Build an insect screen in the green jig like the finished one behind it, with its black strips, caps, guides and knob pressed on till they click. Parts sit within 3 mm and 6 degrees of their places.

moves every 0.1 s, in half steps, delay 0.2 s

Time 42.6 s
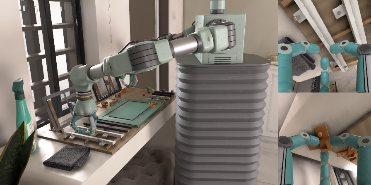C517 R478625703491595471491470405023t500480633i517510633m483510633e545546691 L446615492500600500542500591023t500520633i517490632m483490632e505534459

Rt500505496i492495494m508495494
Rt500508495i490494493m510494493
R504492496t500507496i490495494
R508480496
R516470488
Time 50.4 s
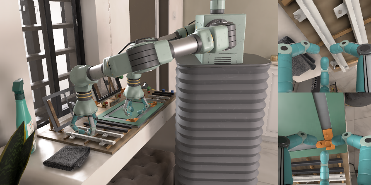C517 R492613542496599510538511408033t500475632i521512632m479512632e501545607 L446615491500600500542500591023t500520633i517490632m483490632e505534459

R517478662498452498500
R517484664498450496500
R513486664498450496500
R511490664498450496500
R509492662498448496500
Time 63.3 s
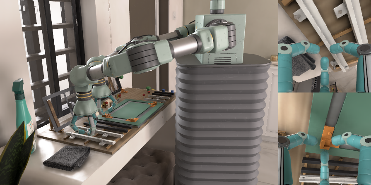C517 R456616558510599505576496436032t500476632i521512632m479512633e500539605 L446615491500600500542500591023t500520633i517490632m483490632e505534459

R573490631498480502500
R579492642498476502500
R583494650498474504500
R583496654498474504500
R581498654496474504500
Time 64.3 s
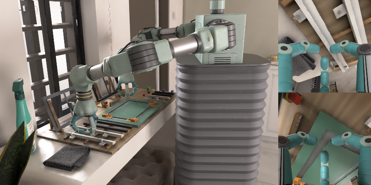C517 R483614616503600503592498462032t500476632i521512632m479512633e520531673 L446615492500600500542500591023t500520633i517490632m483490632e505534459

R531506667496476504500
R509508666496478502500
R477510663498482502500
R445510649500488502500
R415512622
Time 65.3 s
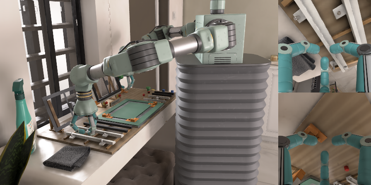C517 R472619671501600500598499482032t500476632i521512632m479512633e534532687 L446615492500600500542500591023t500520633i517490632m483490632e505534459

R498496500
hold
hold
hold
hold
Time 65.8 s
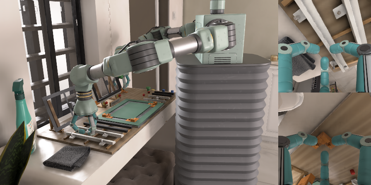C517 R468619672500600500598500482032t500476632i521512632m479512633e533532686 L446615492500600500542500591023t500520633i517490632m483490632e505534459

R502498498
R500498496
hold
hold
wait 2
R502506498
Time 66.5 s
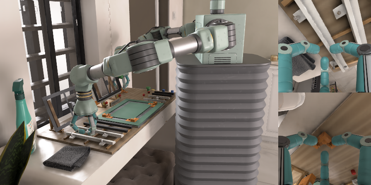C517 R468619672500600500598500482032t500476632i521512632m479512633e532532685 L446615492500600500542500591023t500520633i517490632m483490632e505534459

R502514498
R502520498
R502520498
R502516498
R502510500
hold
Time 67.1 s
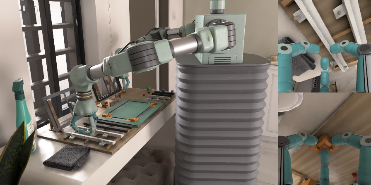C517 R468623671500600500598500482032t500476632i521512632m479512633e531534684 L446615492500600500542500591023t500520633i517490632m483490632e505534459

hold
hold
Rt500504501i497498501m504498500
Rt500505501i496498501m505497500
Ri496498500
Rt500504500i495497500m505497500
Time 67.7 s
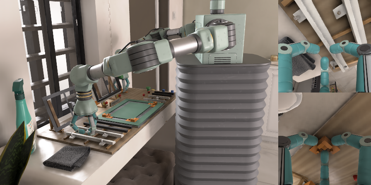C517 R468624672500600500598500482027t500479633i519511633m481511633e531535684 L446615492500600500542500591023t500520633i517490632m483490632e505534459

Rt500499499i499499499m501499499
Rt500502498i495497497m505497497
Rt500505496i491495494m509495494
Rt500508495i489495492m511494492
R504496498t500505497i493497495m507496495
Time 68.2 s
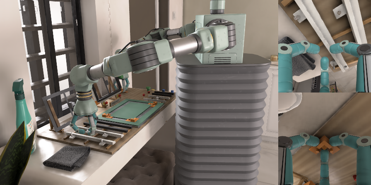C517 R468624672500600500598500482022t500480632i517509633m484509633e531535684 L446615492500600500542500591023t500520633i517490632m483490632e505534459

R508490498m507496496
R518482496
R536478493
R556476485
R573476472e541476533
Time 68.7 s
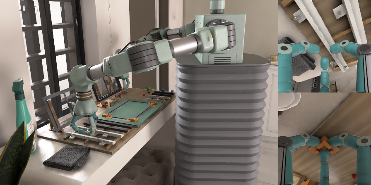C517 R470622671500600500598500482022t500480632i517509632m484509632e533534686 L446615492500600500542500591023t500520633i517490632m483490632e505534459

R583474454498500498500
R586474426496500498500
R582474400492500496500
R565478373490500496500
R547482355488500496500
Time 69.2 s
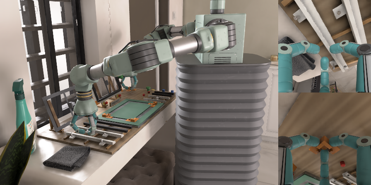C517 R486618661501600498598499482022t500480632i517509632m484509632e542529693 L446615492500600500542500591023t500520633i517490632m483490632e505534459

R525488343488500494500i493496496
R507494340488500494500
R489498348490500496500e415520430
R477502362490500496500m506496496e416522424
R468506385e426518428
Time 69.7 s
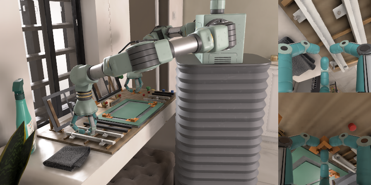C517 R490616630504599490598495482022t500480632i517509632m484509632e532532685 L446615492500600500542500591023t500520633i517490632m483490632e505534459

R466508407494500498500
R471510435
R479510456
R488506478
hold
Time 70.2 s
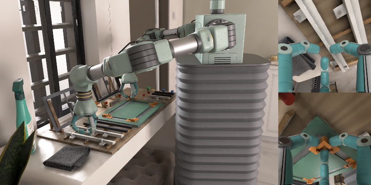C517 R484618611505599487598492482022t500480632i517509632m484509632e520535673 L446615492500600500542500591023t500520633i517490632m483490632e505534459

R500500498
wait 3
R502498502
hold
hold
R504504502502500502500
R504508500506500504500
R504510500
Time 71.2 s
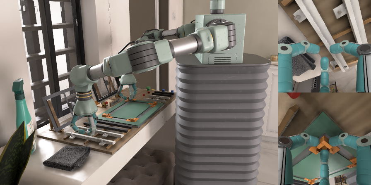C517 R483619610505599487598493482022t500480632i517509632m484509632e519536672 L446615492500600500542500591023t500520633i517490632m483490632e505534459

R502508500
R502504502504502502500
R502504502506502502500
R502502502510500504500
R502502500514500506500
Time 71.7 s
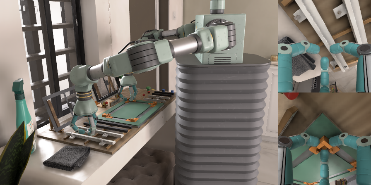C517 R483621610503599490598495482022t500480632i517509632m484509632e519537671 L446615492500600500542500591023t500520633i517490632m483490632e505534459

R502502500514500506500
R502502500512500504500
hold
hold
hold
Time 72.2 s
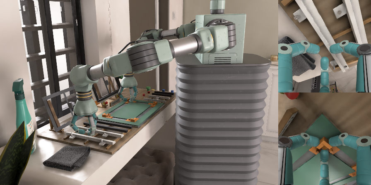C517 R483622610500600498598499481022t500480632i517509632m484509632e516536668 L446615491500600500542500591023t500520633i517490632m483490632e505534459

Rt500503498i495497497m505496497
Rt500501499i498499499m502499499
Rt500499500i501500500m499500500
Rt500498500i502501500m498501500
Rt500497500i503502500m498501500
Ri502501500
Rt500499500
Rm499501500
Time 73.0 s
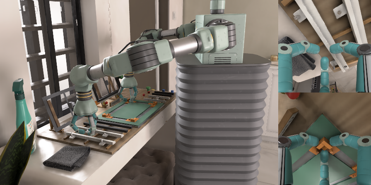C517 R483622610500600499598500481027t500478632i519510632m481510632e516536667 L446615492500600500542500591023t500520633i517490632m483490632e505534459

R504494500
R504480500i501501500
R506464500500498502500
R524450501500482502500
R546446503500462500500
R568454507500438500500
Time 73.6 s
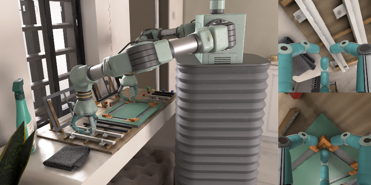C517 R484618610500600499599500483029t500477632i520511632m480511632e516533669 L446615492500600500542500591023t500520633i517490632m483490632e505534459

R580466506500420500500
R584480506500410500500t500500501m500500501
R584488506502406500500
R586496508502406500500e508472512
R586502508502404500500
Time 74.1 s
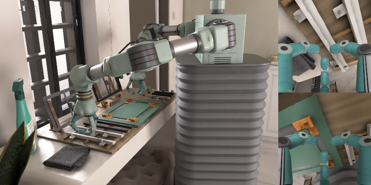C517 R499611611500600499593501536030t500477633i520511632m480511633e520526674 L446615492500600500542500591023t500520633i517490632m483490632e505534459

R586510508500406500500
R584518506500412498500
R572530504500430498500
R556536503500452498500
R534530503500474500500
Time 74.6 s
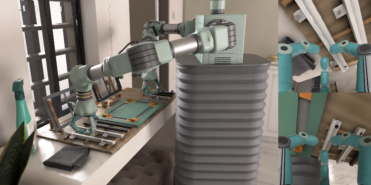C517 R516614613500600500553500585029t500477633i520511632m480511633e521523675 L446615492500600500542500591023t500520633i517490632m483490632e505534459

R518516502
hold
hold
R502498500500500500500
hold
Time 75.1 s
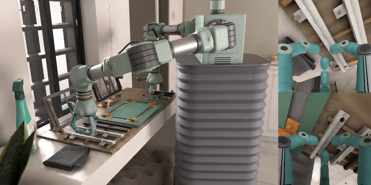C517 R520618613500600500543500590029t500477633i520511632m480511633e521526675 L446615492500600500542500591023t500520633i517490632m483490632e505534459

hold
R500504502t500501499i499500500m502499499
R500510502t500504498i495498498m506497497
R502516502t500501499i499500500m502499499
R502516502t500504499i495497498m505497498
R502512500t500500501i499500500m501500500
R502508500t500503499i495497498m504497498
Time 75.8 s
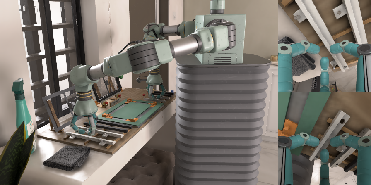C517 R520620613500600500543500590023t500480632i517510631m484509631e521527675 L446615492500600500542500591023t500520633i517490632m483490632e505534459

Rt500500501i501501502m498501502
Ri502501502
Rt500499501m497502502
hold
hold
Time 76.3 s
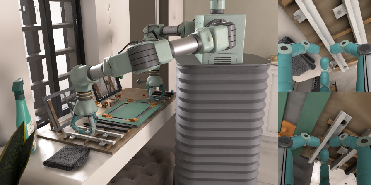C517 R520621613500600500543500590022t500481632i516510632m484509632e521528675 L446615492500600500542500591023t500520633i517490632m483490632e505534459

Rt500505500i496497500m504498500
hold
Rt500505500i496497500m504497500
Rt500504500i495498500m504497500
Rt500499500i495498500m504497500
Ri495497500m505497500
Ri495497499m505497499
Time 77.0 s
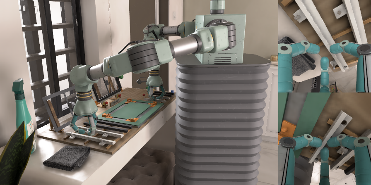C517 R520621613500600500543500590011t500486633i511507633m488507633e521528675 L446615492500600500542500591023t500520633i517490632m483490632e505534459

Ri495497499m505497499
Ri495497500m505497500
Rt500503499i498498498m502498498
Rt500506497i495496494m506496494
R502500500t500509494i491494490m510494490
R502494500i490494491
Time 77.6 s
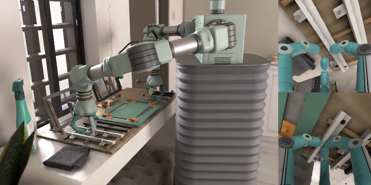C517 R520621613500600500543500590005t500484633i506504633m493504633e521528675 L446615492500600500542500591023t500520633i517490632m483490632e505534459

R502480500t500509495m510494492
R498466494
R490452482e484462484
R477448460
R463450439
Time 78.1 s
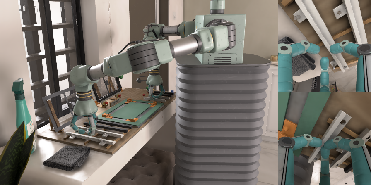C517 R519618613500600500543500590004t500485632i506505632m494505632e521525675 L446615492500600500542500591023t500520633i517490632m483490632e505534459

R446456415
R434462397
R424468382
R417474372
R413482366
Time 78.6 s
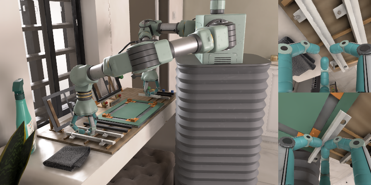C517 R509610598500600500543500590004t500485632i506505632m494505632e510520659 L446615492500600500542500591023t500520633i517490632m483490632e505534459

R413488362
R411494362
R413500362
R415506368
R421512376
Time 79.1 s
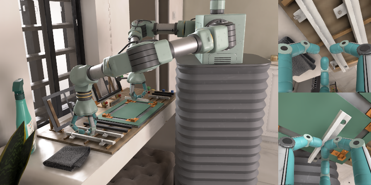C517 R491607570500600501543499590004t500485632i506505632m494505632e500521631 L446615491500600500542500591023t500520633i517490632m483490632e505534459

R430518393
R442526411
R457530437
R473532461
R486526482
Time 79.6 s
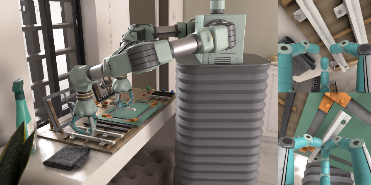C517 R476611547500600501543499590004t500485632i506505632m494505632e499527607 L446615491500600500542500591023t500520633i517490632m483490632e505534459

R496516494
hold
hold
hold
R504500504504498496500
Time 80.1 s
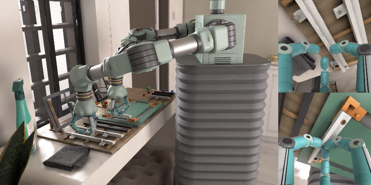C517 R473615543500600500543500590004t500485632i506505632m494505632e499531603 L446615492500600500542500591023t500520633i517490632m483490632e505534459

R506502504506498494500
R506502504506498492500
R504502504502500494500
R502502504
R500502504
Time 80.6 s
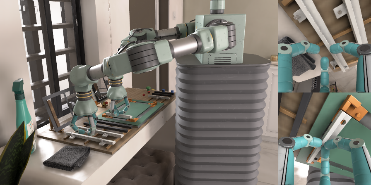C517 R473616543503600503542496591004t500485632i506505632m494505632e500531601 L446615491500600500542500591023t500520633i517490632m483490632e505534459

R500502504500500502500
R502504502502500504500
R504506500502500506500
R504508500
R504508502
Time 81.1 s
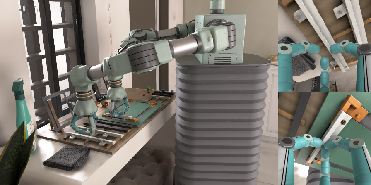C517 R473618543503600504542496591004t500485632i506505632m494505632e500532601 L446615491500600500542500591023t500520633i517490632m483490632e505534459

R504508502
R502506502
hold
hold
hold
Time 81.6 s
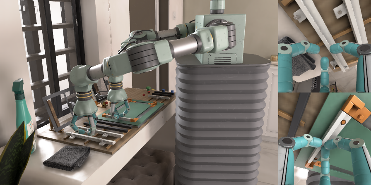C517 R473620543502600504542496591004t500485632i506505632m494505632e500533600 L446615491500600500542500591023t500520633i517490632m483490632e505534459

Rt500504497i495496496m505496496
Rt500500499i499500500m501500500
Rt500498500i501501500m499501500
Rt500497500i503502500m498502500
Rt500496500i503502499m497502499
Rt500494500i509504500m491505500
R504498502t500497500m491504500
Rt500500501
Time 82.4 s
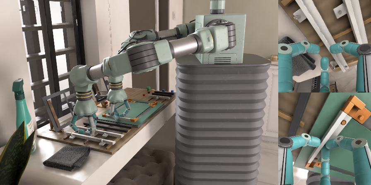C517 R473620543502600504542496591014t500480632i510508632m490508632e500533600 L446615491500600500542500591023t500520633i517490632m483490632e505534459

Rt500502500
R502498502i502500500m499500500
R502488504
R504472506
R514456520500510500500
R527446539500526500500
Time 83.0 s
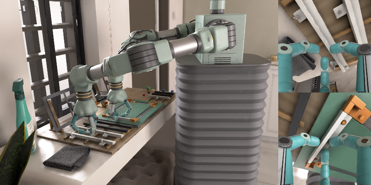C517 R473619543502600504542496591023t500480632i517510632m483510632e500533601 L446615491500600500542500591023t500520633i517490632m483490632e505534459

R541450561500548500500
R550456577500568500500
R554466585500582500500
R554474587500592500500
R556480585500594500500
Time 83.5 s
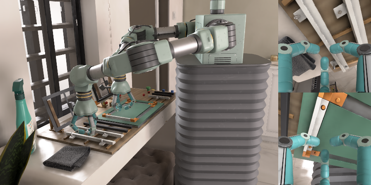C517 R478611551502600503561496579023t500480632i517510632m483510632e499526612 L446615491500600500542500591023t500520633i517490632m483490632e505534459

R556484583500596500500
R556488581500596500500
R554490581500596500500
R554492581500596500500
R552494581500596502500
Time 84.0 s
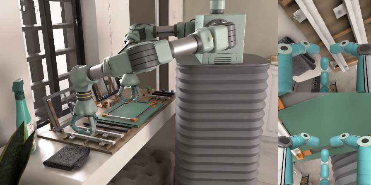C517 R490607570503600501598497519023t500480632i517510632m483510632e501526637 L446615491500600500542500591023t500520633i517490632m483490632e505534459

R552496581502596502500
R554498581502596500500
R554498579502598500500
R554500581500598500500
R552502581500596500500
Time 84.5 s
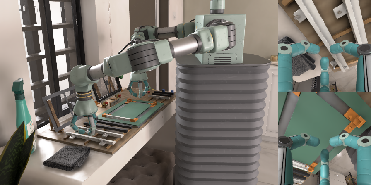C517 R500606586502600499588498453023t500480632i517510632m483510632e509531656 L446615491500600500542500591023t500520633i517490632m483490632e505534459

R552504581502596500500
R554506581502596500500
R554508581502596500500
R556512581502596500500e574526574
R556514583502594500500
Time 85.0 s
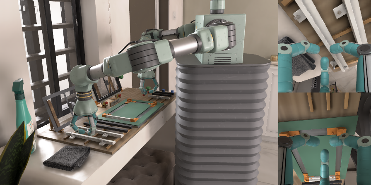C517 R511607603501600499538499408023t500480632i517510632m483510632e521538674 L446615492500600500542500591023t500520633i517490632m483490632e505534459

R556520583502592500500
R556528585502590500500
R552536577502574500500
R541544561502550500500
R527538539502526500500
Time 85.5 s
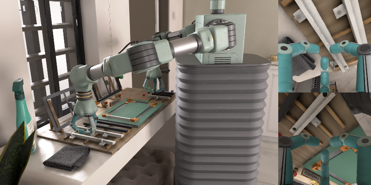C517 R521612620500600499473499404023t500480632i517510632m483510632e540543689 L446615492500600500542500591023t500520633i517490632m483490632e505534459

R514526520
hold
hold
hold
hold
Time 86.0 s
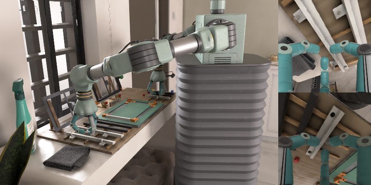C517 R526618626500600500457500410023t500480632i517510632m483510632e546546692 L446615492500600500542500591023t500520633i517490632m483490632e505534459

hold
hold
R500496498
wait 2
R502498498
hold
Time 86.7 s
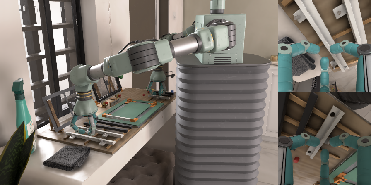C517 R526618626500600500458500409023t500480632i517510632m483510632e546546692 L446615492500600500542500591023t500520633i517490632m483490632e505534459

hold
R502504500
R502510500
R500516500
R502516500
R502514500
R502508500
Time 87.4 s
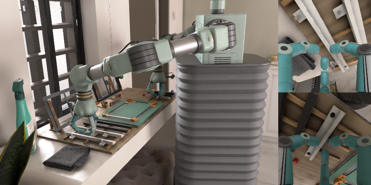C517 R525620626500600500458500409023t500480632i517510632m483510632e546547692 L446615492500600500542500591023t500520633i517490632m483490632e505534459

hold
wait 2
Rt500505500i496498500m504497500
hold
Rt500504500
Rt500504500i496498500m504498500
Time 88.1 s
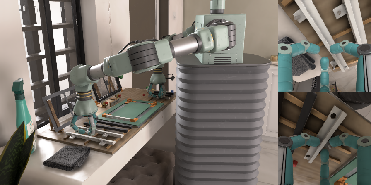C517 R525621626500600500458500409019t500483632i515509632m485509632e546548692 L446615492500600500542500591023t500520633i517490632m483490632e505534459

Ri496498500m504498500
Rt500499500i496498500m504498500
Ri496497500m504497500
R502500500i496497500m504497500
Ri496497500m504497500
